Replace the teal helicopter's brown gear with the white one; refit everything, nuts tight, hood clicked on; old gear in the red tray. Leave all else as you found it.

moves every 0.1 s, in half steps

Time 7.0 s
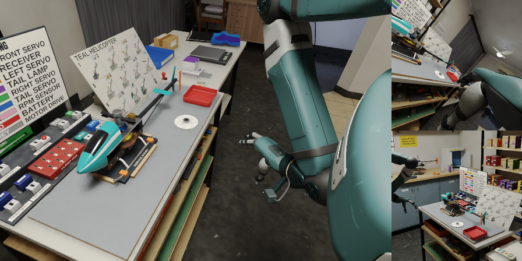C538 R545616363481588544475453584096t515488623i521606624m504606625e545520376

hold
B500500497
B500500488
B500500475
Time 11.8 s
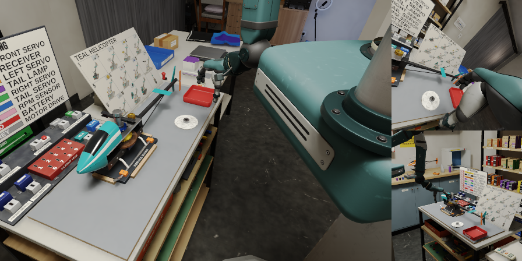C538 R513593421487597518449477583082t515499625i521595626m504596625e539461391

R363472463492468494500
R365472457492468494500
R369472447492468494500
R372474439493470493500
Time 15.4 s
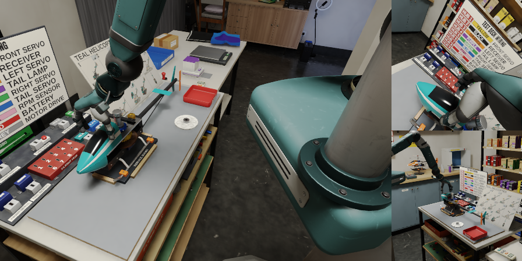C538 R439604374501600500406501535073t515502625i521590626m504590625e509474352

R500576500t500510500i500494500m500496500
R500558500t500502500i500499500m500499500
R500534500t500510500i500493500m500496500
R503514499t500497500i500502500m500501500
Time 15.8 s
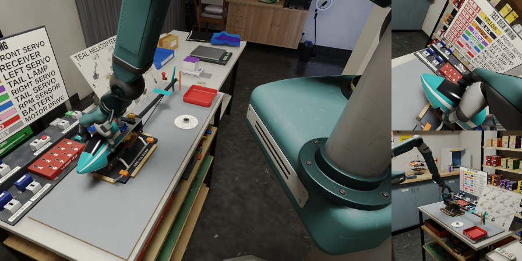C538 R439615374501600500406501535061t515510625i521585626m504587625e504483354

R503504499m500502500
hold
hold
Rt500504500i500495500m500494500
Rt500509500i500489500m500488500
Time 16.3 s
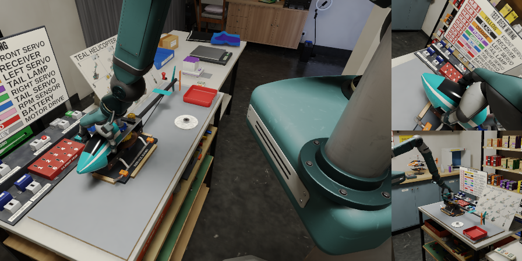C538 R439615374500600500406500535067t515506625i521588626m504588625e504484354

Rt500510500i500489500m500488500
Rt500509499m500496500
R503500499500500500500t500499500i500500499m500499500
Rt501513498i500491498m500495498
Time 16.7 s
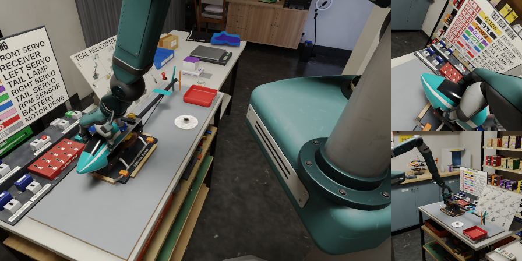C538 R438615374500600500406500535054t515513625i521582626m504582626e504484354

Rt502528494i499480496m500488497
Rt503539488i499472494m500484496
hold
Rt503540487i499470493m500481496
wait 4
R503476499
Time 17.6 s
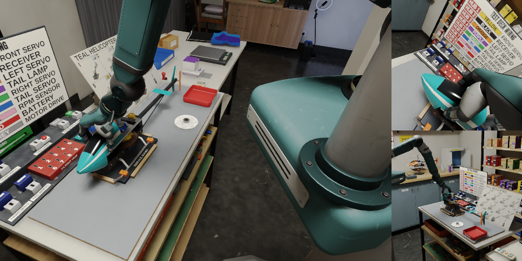C538 R438615374500600500406500535050t515515624i520580625m503580626e504484354

R503452499
R502432501
R504430498
R515450481500498500500
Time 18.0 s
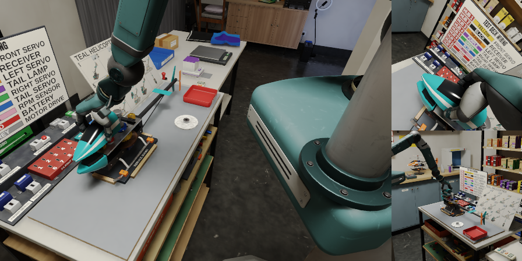C538 R439603374500600500406500535050t515515624i520579625m503579626e508474352

R528476459500494500500
R545508434500490500500
R556530417500488500500
R561548411498486499500
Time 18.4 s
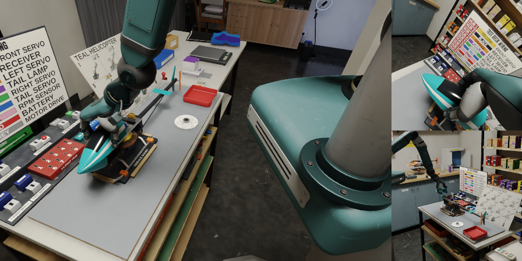C538 R447603362499600500404499529050t515514624i520579625m503579626e510470347

R561560411498484499500
R557574416500484500500
R551586426500486500500
R537596443498490499500
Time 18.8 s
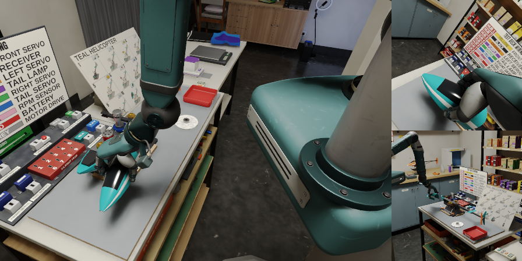C538 R459618346500600500402500519049t515514624i520579625m503579626e503478341

R524602461498492499500
R513596477
R506582492
R501560498
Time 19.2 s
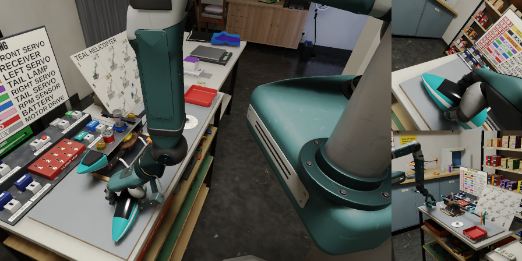C538 R462637340500600500401500515050t515514624i520579625m503579626e496497339

R501544498
R501524498
hold
hold
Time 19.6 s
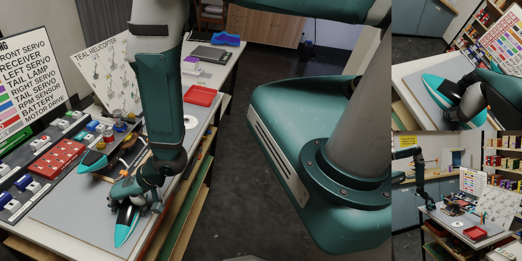C538 R463643340500600500401500515050t515514624i520579625m503579626e495503339

R500498500t502532492i500479496m501488497
R500496500t500511499i500493499m500496499
R500496500t500499500i500501500m500501500
R500494500t500497500i500503500m500503500
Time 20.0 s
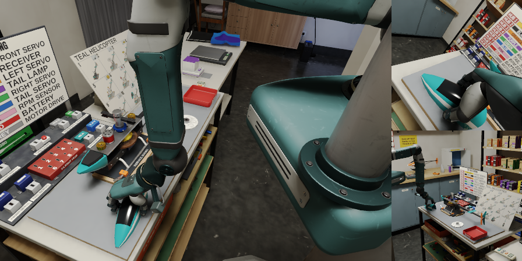C538 R463643340500600500401500515054t515512625i520580625m503580626e495502339

R500482500t500496500i500505500m500505500
R500464500t501484499i500517500m500516500
R501440503t501483499i500517500m500516499
R500424507500502500500t500489500i501509500m501510500
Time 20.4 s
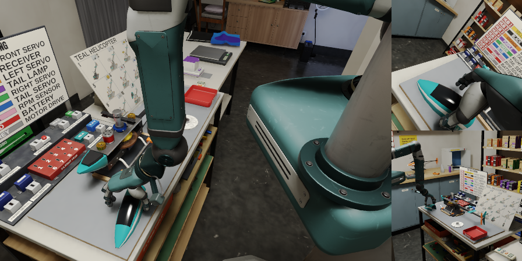C538 R462634340500600500401500515085t515496624i520597625m503596625e496495339

R498426513500504500500t500498500m501503500
R498438518500504500500
R498464513
R498488506
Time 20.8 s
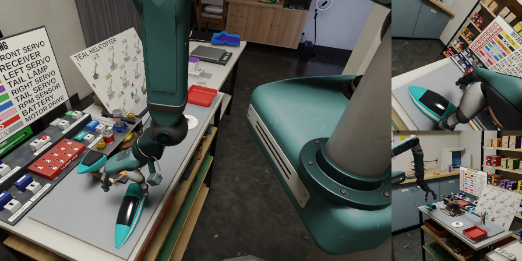C538 R462623343500600500402500517085t515497624i521597626m504597626e500483340

hold
hold
hold
Rt500499500i499501500m500493499
Rt500496500i497504500m500472492
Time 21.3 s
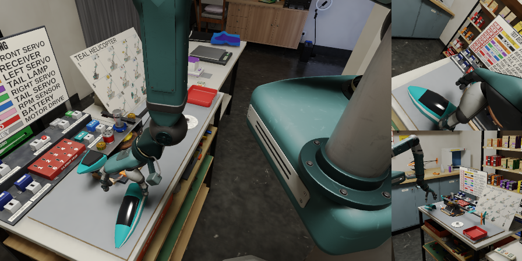C538 R462623343500600500402500517084t515496624i521598626m504592625e501483340

Rt500493500i495507499m501453470
Rt500493499i495506498m502458455
hold
Ri499502499
